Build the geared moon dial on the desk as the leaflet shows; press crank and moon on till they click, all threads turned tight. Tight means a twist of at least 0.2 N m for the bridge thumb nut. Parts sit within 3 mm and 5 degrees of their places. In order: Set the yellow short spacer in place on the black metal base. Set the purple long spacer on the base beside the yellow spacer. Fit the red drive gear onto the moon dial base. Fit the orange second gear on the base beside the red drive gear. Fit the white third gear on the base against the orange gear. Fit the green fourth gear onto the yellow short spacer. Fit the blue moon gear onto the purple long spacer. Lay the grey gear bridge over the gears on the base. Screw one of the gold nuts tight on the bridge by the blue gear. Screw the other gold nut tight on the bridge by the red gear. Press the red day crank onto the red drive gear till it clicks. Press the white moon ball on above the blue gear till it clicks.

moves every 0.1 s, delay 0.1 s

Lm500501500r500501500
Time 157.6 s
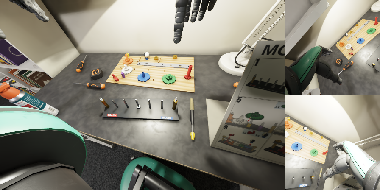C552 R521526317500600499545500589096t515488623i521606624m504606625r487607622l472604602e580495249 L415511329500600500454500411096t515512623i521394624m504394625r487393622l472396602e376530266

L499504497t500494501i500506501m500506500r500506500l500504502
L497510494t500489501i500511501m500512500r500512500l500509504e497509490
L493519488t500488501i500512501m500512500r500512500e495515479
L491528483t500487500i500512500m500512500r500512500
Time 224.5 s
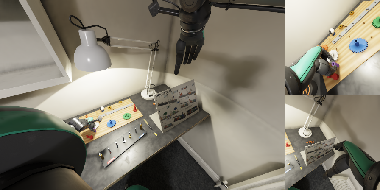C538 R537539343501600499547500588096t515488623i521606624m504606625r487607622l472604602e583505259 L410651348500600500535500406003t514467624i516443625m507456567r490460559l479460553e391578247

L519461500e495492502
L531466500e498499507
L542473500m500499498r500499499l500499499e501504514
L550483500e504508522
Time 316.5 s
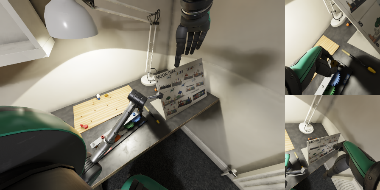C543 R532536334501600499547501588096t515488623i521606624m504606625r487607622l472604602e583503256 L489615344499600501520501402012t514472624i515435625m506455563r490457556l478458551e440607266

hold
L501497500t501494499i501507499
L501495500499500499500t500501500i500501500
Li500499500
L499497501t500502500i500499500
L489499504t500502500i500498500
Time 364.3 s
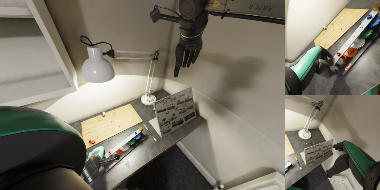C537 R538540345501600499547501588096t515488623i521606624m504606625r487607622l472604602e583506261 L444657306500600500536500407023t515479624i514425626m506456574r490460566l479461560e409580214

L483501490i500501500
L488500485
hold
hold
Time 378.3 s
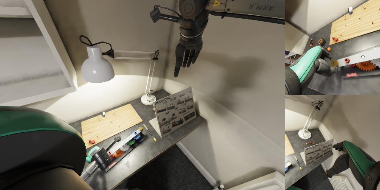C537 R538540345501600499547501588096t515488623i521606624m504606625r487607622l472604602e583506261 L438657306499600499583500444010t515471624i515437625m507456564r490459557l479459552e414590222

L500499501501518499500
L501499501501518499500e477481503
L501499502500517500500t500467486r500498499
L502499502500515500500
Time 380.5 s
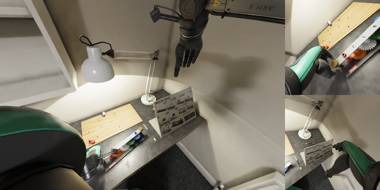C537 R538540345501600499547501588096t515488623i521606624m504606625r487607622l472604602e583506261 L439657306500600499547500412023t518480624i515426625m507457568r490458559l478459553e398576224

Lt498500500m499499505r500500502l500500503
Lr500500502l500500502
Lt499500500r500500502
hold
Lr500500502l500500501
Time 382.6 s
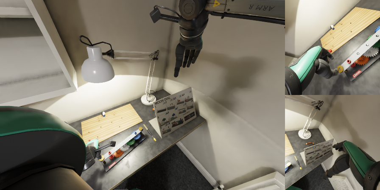C537 R538540345501600499547501588096t515488623i521606624m504606625r487607622l472604602e583506261 L438648309500600500548500412024t515480624i515426625m506457574r490460566l478460559e396574225

L502501494
hold
hold
hold
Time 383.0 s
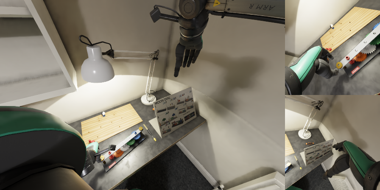C537 R538540345501600499547501588096t515488623i521606624m504606625r487607622l472604602e583506261 L438648306500600500547500412024t515480624i515426625m506457574r490460566l478460559e396572223

Lt500501500
Lt500504501i501495501m500500504
Lt499513502i501485502m499498521
Lt500523501i504478501m498477542
Lt500526498i506477498m499445544
Lt500518497i506484497m500446527
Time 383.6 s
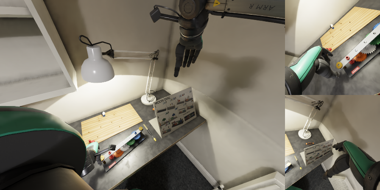C537 R538540345501600499547501588096t515488623i521606624m504606625r487607622l472604602e583506261 L438648306500600500547500412058t515499626i518406627m505445609r490460566l478460559e396572223

Li505492498m502461507
Lm502483499
Lm501493499
L500500501t500498501i500503501m500503500
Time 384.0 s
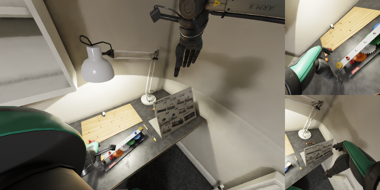C537 R538540345501600499547501588096t515488623i521606624m504606625r487607622l472604602e583506261 L438648306500600500547500412096t515512623i524395624m506395625r490460566l478461559e396572223

L500500506t500492501i500509501m500510500
L500501513500501500500t500489501i500512501m500512500
L500502519500502501500t500487501i500511500m500512500
L500502521500502500500i500510499m500512500
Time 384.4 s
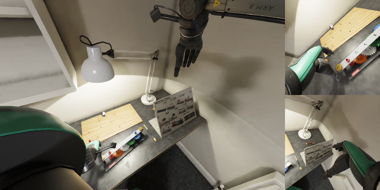C537 R538540345501600499547501588096t515488623i521606624m504606625r487607622l472604602e583506261 L438648310500600500546500411083t515504624i524406626m506405625r490460566l478461559e396573225

L500502522500503500500i500511500m500512500
L500502522500504500500t500497498i500512500m500512500e495507520
L500501522500504500500t500492499i500512500m500512500e495506520
L499501521500503500500t500490500i500510500m500505500e496505519
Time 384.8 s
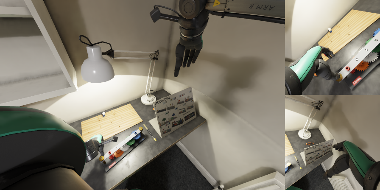C537 R538540345501600499547501588096t515488623i521606624m504606625r487607622l472604602e583506261 L438649319499600500542500409059t515494625i524420626m506421625r490460566l478460559e395577232

L498502521500504500500t500489500i500505500m500505500
L497502521500504500500t500489500i500503500
L495502521500504500500t500498500i500502500m500503500l501500500
L494501520501505500500t500500499i500501500
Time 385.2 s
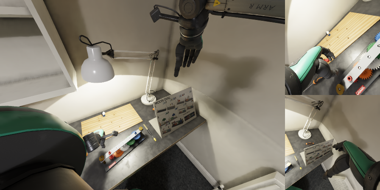C537 R538540345501600499547501588096t515488623i521606624m504606625r487607622l472604602e583506261 L437650328499600499538500407039t515481625i524428625m506427625r490460566l478461559e394579239

L490501518501505500500t500500499
L486501515500505499500t500494499i500502499m500502499
L482501511500506499500t500498501i500499500m501500500
L480500508500507500500t500499501i500501500m500501500
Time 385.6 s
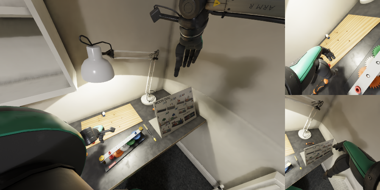C537 R538540345501600499547501588096t515488623i521606624m504606625r487607622l472604602e583506261 L433650335500600500531500405035t515479624i524430625m506429625r490460566l479460559e392578244

L479500506500507500500t500495500i500502500m500503500r500500499l500500499
L479499505500507500500t500499500i500499500m500499500r500500501l500501501e497492493
L479500504500507500500e501497488
L480500503501507500500i500498500r500500501l500500501e502498488
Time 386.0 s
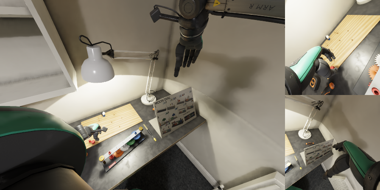C537 R538540345501600499547501588096t515488623i521606624m504606625r487607622l472604602e583506261 L424651337500600499521499402033t515477624i524429625m506429625r490460566l479461559e389573244

L480500502501507500500e500496491
L480501502500507500500e499496493
L480502502500507500500e499496495
L480503502500508500500e499496497
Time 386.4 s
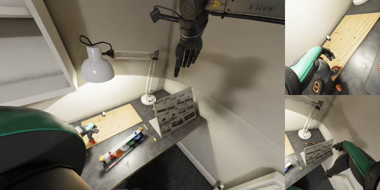C537 R538540345501600499547501588096t515488623i521606624m504606625r487607622l472604602e583506261 L416651339500600500510500401035t515478624i524428625m507428625r490460567l479461560e389571240

L480506502500507500500e499497499
L481509502500506500500e499499501
L485512502500504500500e503506500
L489514501e506511498
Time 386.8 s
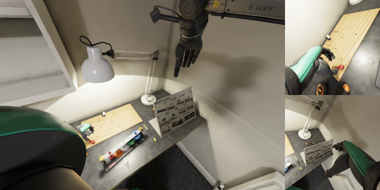C537 R538540345501600499547501588096t515488623i521606624m504606625r487607622l472604602e583506261 L408654340500600499501499400035t515478624i524428625m507428625r490460567l479461560e388570240

L494512500e508513497
L498508500e507511497
L500504499
hold
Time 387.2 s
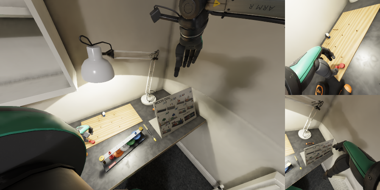C537 R538540345501600499547501588096t515488623i521606624m504606625r487607622l472604602e583506261 L406658340500600500500500400035t515478624i524428625m507428625r490460567l479461560e391575239

hold
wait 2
L502506501
L502513501
L503520502501500500500
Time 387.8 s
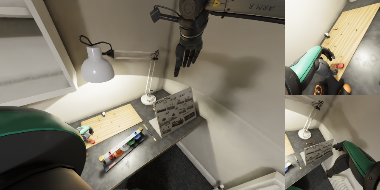C537 R538540345501600499547501588096t515488623i521606624m504606625r487607622l472604602e583506261 L406660340500600499500499400035t515478624i524428625m507428625r490460567l479461560e391576239

L503524501
L502525501
L501523500t500497500i500502500m500503500
L500518500t500494500i500504500m500505500
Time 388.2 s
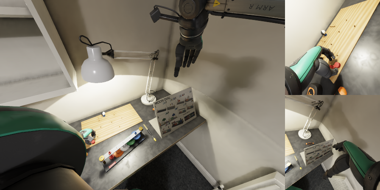C537 R538540345501600499547501588096t515488623i521606624m504606625r487607622l472604602e583506261 L407670340500600500500500400035t515478624i524428625m507428625r490460567l479461560e394581242

L500513499i500504500m500505500
L500506500t500495500i500504500m500505500
Lt500496500i500504500m500505500
L500500500t500496500i500504500m500505500
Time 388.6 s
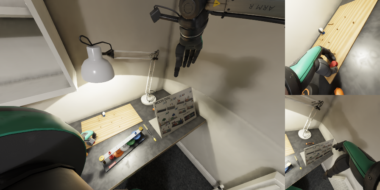C537 R538540345501600499547501588096t515488623i521606624m504606625r487607622l472604602e583506261 L407674340500600500500500400023t515472624i524433625m507434625r490460567l479461560e396584243

Lt500496500i500504500m500505500
Lt500501500i500504500m499500500
Li500504500
Li500505500m500499499
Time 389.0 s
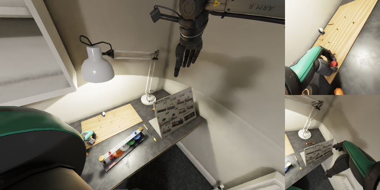C537 R538540345501600499547501588096t515488623i521606624m504606625r487607622l472604602e583506261 L407674340500600500500500400018t515471625i524437625m506437626r490460567l479461560e396584243

Lt501491498i500501499m500504499r500500499l500500499
Lt501486497i499502499m500506499r500500497l501500497
Lt501489498i499501499m500504499
L500498500t501489497i499505499m500506498r500500497l501500497
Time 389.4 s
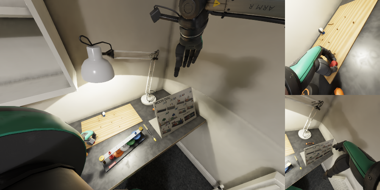C537 R538540345501600499547501588096t515488623i521606624m504606625r487607622l472604602e583506261 L407675340500600500500500400016t515469624i524438625m506438626r490460565l479461558e396584243

L500494500t501488496i499506498m500507497r500500497
L500488500r500500497l500500498
L500480500r500500497l500500498
L501474500500498500500i499506498m500507497r500500497l500499498
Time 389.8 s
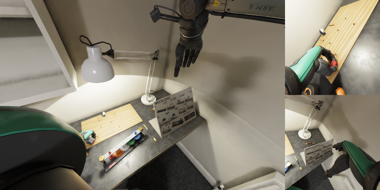C537 R538540345501600499547501588096t515488623i521606624m504606625r487607622l472604602e583506261 L407671340500600500500500400016t516469624i524438625m506438625r490460561l479461555e396583242

L505466498500493500500t500487496l500499498
L509461496500489500500r500499497l500499498
L516463492500488500500t500486496i499507498m500508497l500499498
L523470489499488500500t501484495e517510480
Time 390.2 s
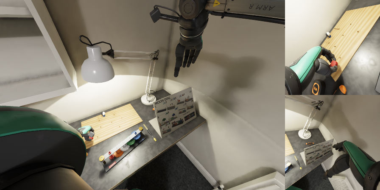C537 R538540345501600499547501588096t515488623i521606624m504606625r487607622l472604602e583506261 L410657339500600501511501401015t515469624i524438625m506438625r490459558l479459552e397582236

L532481485499487500500m499509496r499499499l500499499e524516481
L538490482500487500500e531519481
L541497480500487500500i499508497r500499499e536521481
L541499479500488500500e528514486
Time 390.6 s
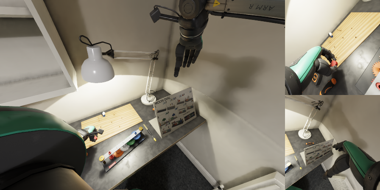C537 R538540345501600499547501588096t515488623i521606624m504606625r487607622l472604602e583506261 L423650332500600501529501404015t515468624i524438625m506438625r490459557l478458551e407588227

L538499480499489500500e513506492
L533498480499490500500i498507498r499499499e501499497
L531498478499491500500e497497498
L530498474500491500500e502498495
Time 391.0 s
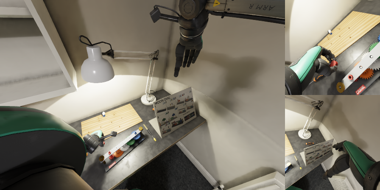C537 R538540345501600499547501588096t515488623i521606624m504606625r487607622l472604602e583506261 L437649324500600500544501410015t515468624i524438625m506438625r490458556l478458551e414591223

L527500477500494500500e501498496
L521502482500497499500e497497500
L512503490e495497502
L505504495499500500500t500489497i499505498m500506497r500499500e498500502
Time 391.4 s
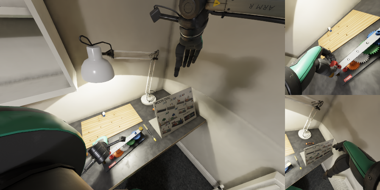C537 R538540345501600499547501588096t515488623i521606624m504606625r487607622l472604602e583506261 L447650315500600501551501414015t515468624i524438625m506438625r489458556l478458551e413590222

L501503499
Lm500506498
hold
hold
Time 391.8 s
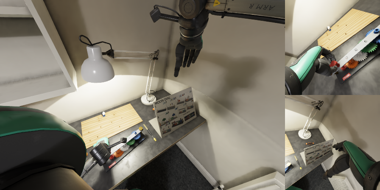C537 R538540345501600499547501588096t515488623i521606624m504606625r487607622l472604602e583506261 L448651315500600500551500414016t515469624i523438625m506438625r490457556l478458551e413590222

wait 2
L500500500
L501501500
L501503499
L501504499501500501500
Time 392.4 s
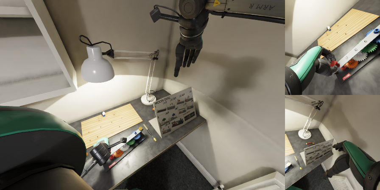C537 R538540345501600499547501588096t515488623i521606624m504606625r487607622l472604602e583506261 L448651315500600500550500414016t515469624i523438625m506438625r490457556l478458551e413590222

L501504499
L501504499
L501504499500500501500
L501504500
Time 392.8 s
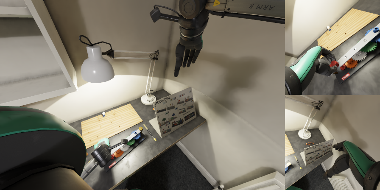C537 R538540345501600499547501588096t515488623i521606624m504606625r487607622l472604602e583506261 L448652314499600501551501414016t515469624i523438625m506438625r490457556l478458551e414590222

L500504500
L500504500t499489497m500507497
L500504500
L500504500
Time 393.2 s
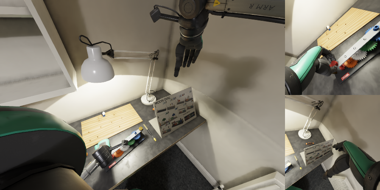C537 R538540345501600499547501588096t515488623i521606624m504606625r487607622l472604602e583506261 L448654314498600501550502414016t515469624i523438625m506438625r490457556l478458551e414591222

L500504500
hold
L500501500
hold
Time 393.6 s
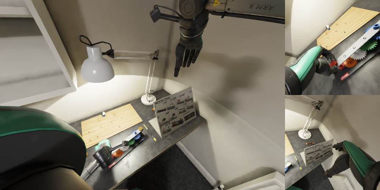C537 R538540345501600499547501588096t515488623i521606624m504606625r487607622l472604602e583506261 L448656314498600501551502414016t514469624i523438625m506438625r490457556l478458551e415591222

hold
Lt500492498i500504499m500505498
Lt500497500i500501500m500502500
Lt500501500i500499500m500499500
Lt500501500i500499500m500499500
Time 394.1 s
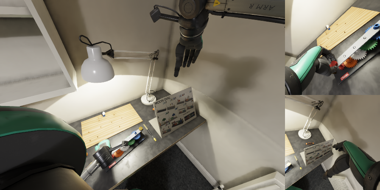C537 R538540345501600499547501588096t515488623i521606624m504606625r487607622l472604602e583506261 L448656314498600501551502414016t514470624i524438625m506438625r490457556l478458551e415591222

Lt500501500i500498500m500498500
Lt500502500i500497500m500498500
Lt500506500i500494500m500494500r500501501l500501501
Lm500494500r500501502l500500503
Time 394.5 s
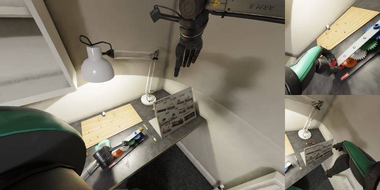C537 R538540345501600499547501588096t515488623i521606624m504606625r487607622l472604602e583506261 L448656314498600501551502414021t514471625i524436625m506436625r490457556l478458551e415591222

Lr500502506l500501503
Lm501498500r500501504l501502506
L500498500i500499501r500501507l501501503
L500492500l500500503
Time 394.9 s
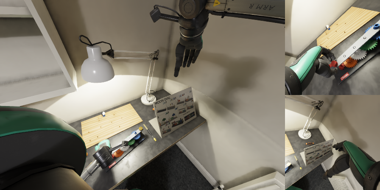C537 R538540345501600499547501588096t515488623i521606624m504606625r487607622l472604602e583506261 L448656314498600501551502414031t514477625i524431625m506430625r490459561l478460555e415591222

L499486501t501500500i500499500r500501503l500500502
L495486507500500499500r500500501
L490492512r500500501
L488499514499500499500l501500501
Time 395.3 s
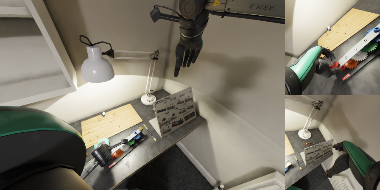C537 R538540345501600499547501588096t515488623i521606624m504606625r487607622l472604602e583506261 L448652315498600501551502414032t515477625i524430625m507430625r490460565l478460558e414590222

L490504512499500499500e494501510
L494505507
L497505502
L500505500
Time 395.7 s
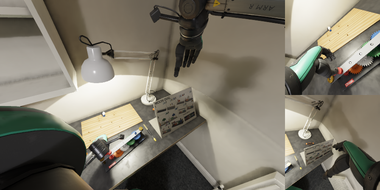C537 R538540345501600499547501588096t515488623i521606624m504606625r487607622l472604602e583506261 L444653320500600500550500414032t515477625i524429625m507430625r490460566l479460559e412591225

L500506499
L500508499
L499509499
L499511500
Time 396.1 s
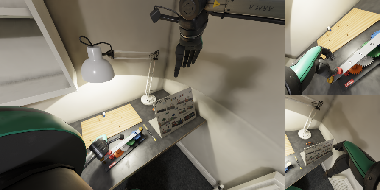C537 R538540345500600499547501588096t515488623i521606624m504606625r487607622l472604602e583506261 L444653321500600500550500414032t514476624i524429625m507430625r490460566l479460559e412591226

L499513499
L499514499
L499515499
L498515499t502501501
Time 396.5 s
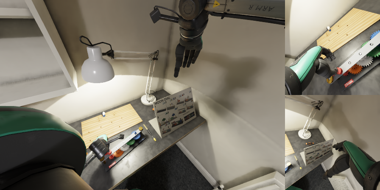C537 R538540345500600499547501588096t515488623i521606624m504606625r487607622l472604602e583506262 L444653321501600500550499414031t514476624i524429625m507430625r490460566l479460559e412592227

Lt503501501
Lt504501501
Lt504501502
Lt505501502
hold
L499513498
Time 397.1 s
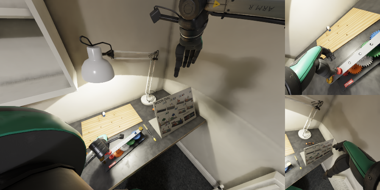C537 R538540345500600499547501588096t515488623i521606624m504606625r487607622l472604602e583506262 L444654321501600499550499413032t514476624i524429625m507430625r490460566l479460559e412592227

L500507499501500501500t505501501
L500500500500500500500t505502501
L500493501
L500486502t504505501i500498500m500498500
L498483505t498508500i500492500m500492500
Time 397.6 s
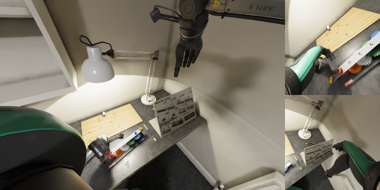C537 R538540345501600499547501588096t515488623i521606624m504606625r487607622l472604602e583506261 L444653320502600498550498413032t517477625i524429625m507430625r490460566l479460559e412591226

L495484511t496507499e494501510
L490488524501501500500e492504520
L484494535e492507528
L480499544500502500500
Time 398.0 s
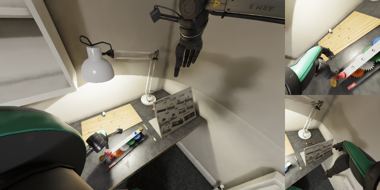C537 R538540345501600499547501588096t515488623i521606624m504606625r487607622l472604602e583506261 L442646326501600500550499413048t516485625i524422625m507422625r490460566l479460559e410592230

L479501548500503500500
L478502549500503500500
L478503549501503501500
L478504549501503501500
